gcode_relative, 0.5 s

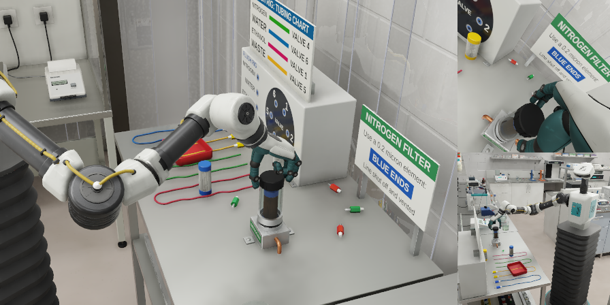R 479 -556 166, 0 0 -100, 93 -36 0, 64, tips 15 7 124, 24 87 126, 6 86 125, -10 40 65, -21 39 60. Base. Camera -372 -1217 865, 63 59 -51, 68 -73 0

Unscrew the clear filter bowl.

G91 G1 X1.3 Y0.0 Z0.5 A0.2 B-0.3 C-58.5 S64.6
M100 (ring) 0.1 0.4 0.9
